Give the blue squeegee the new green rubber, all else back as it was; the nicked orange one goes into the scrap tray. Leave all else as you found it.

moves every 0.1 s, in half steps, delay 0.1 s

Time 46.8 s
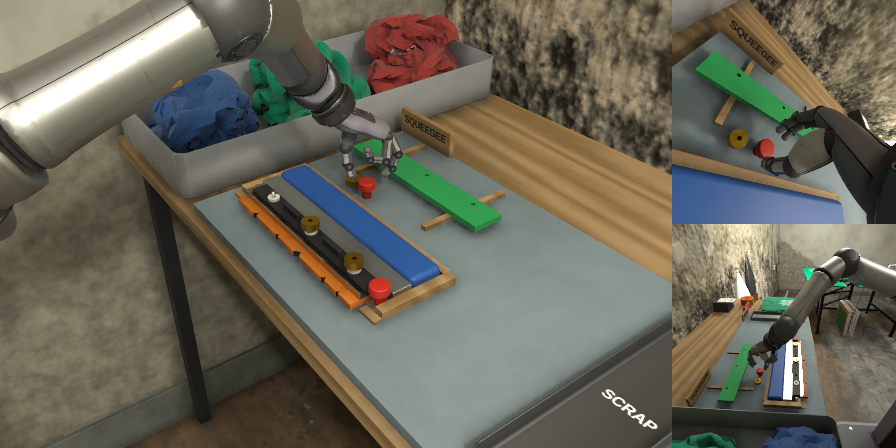C534 R509621472500600500598501520036t513515605i520564605m505564606r492534555e472539402

R431486401499570499500
R428494396499574499500
R428496398499574499500
R437498409497566500500
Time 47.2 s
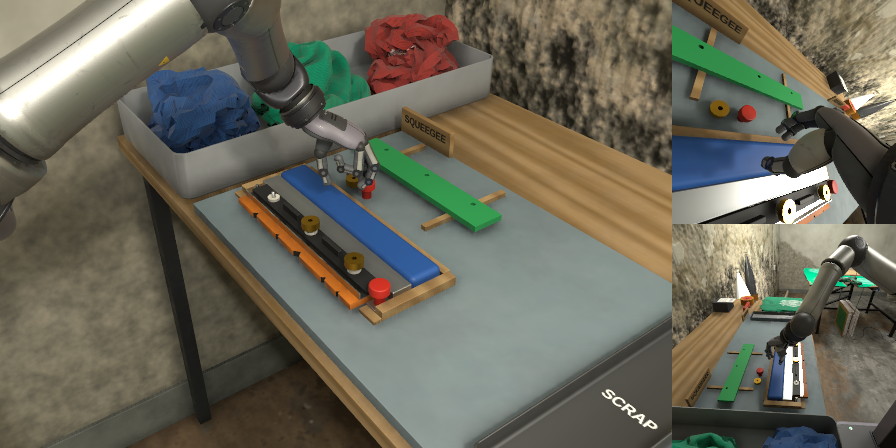C534 R499618457500600500599500486036t513515605i520564605m505564606r492534555e470531399

R447500425497554500500
R461504446497538500500
R472508465499526501500
R484508482
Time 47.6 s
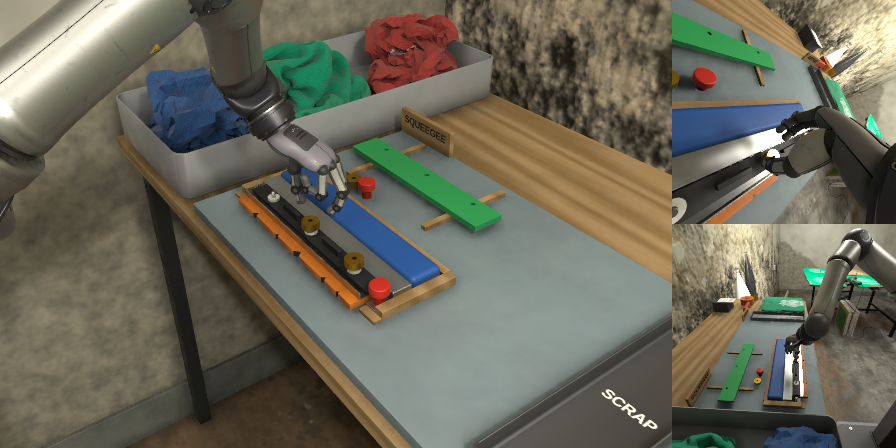C534 R490618444500600500589500455036t513515605i520564605m505564606r492534555e469527396

hold
R497500497500502500500
hold
hold
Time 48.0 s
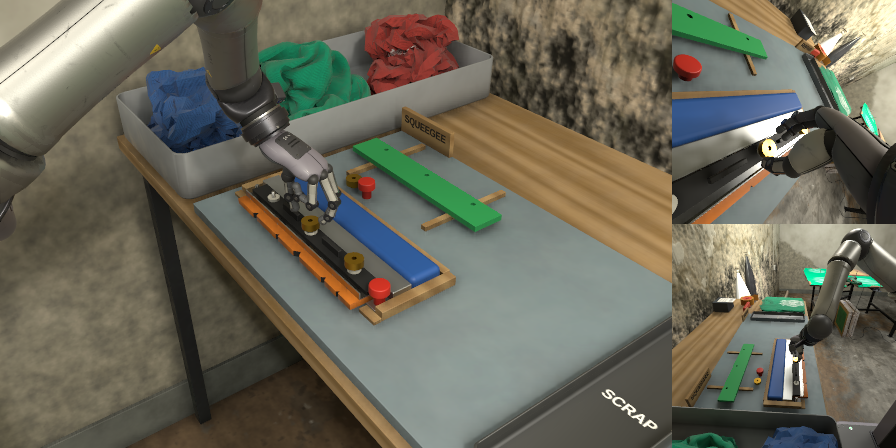C534 R488619442499600500586500450036t513515605i520564605m505564606r492534555e469527396

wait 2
R499510501500516500500
R497520500499532499500t500505500i500495500m500495500
R497526500499544499500t500506500m500494500
R497524500499546499500i500495500m500494500
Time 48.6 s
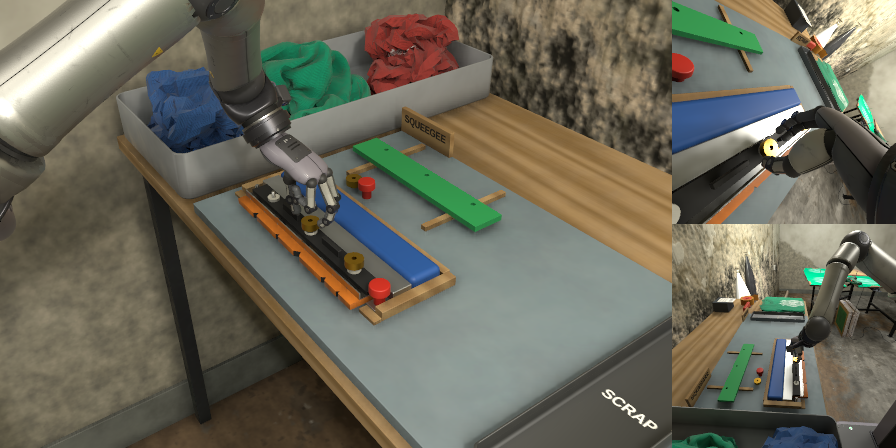C534 R488621442500600500581500441032t513517605i520562605m505561606r492534555e469529398

R499518501501534499500t500505500i500494500m500494500
Rt500505500i500495500m500494500
R497504500t500500499i500494500m500494500
Ri500494500m500499499
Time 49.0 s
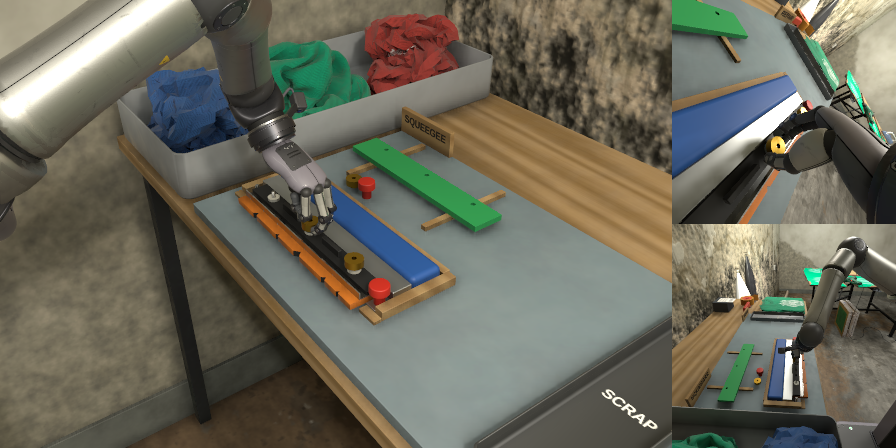C534 R488624442500600500569500428021t512521605i520555606m505555606r492534555e470533401

Rt500502500i499499500m500497499
Rt501515497i499495498m500493497r500500499
Rt502526492i498490496m500488495r500500498
R499500501t504533486i498485494m499484492
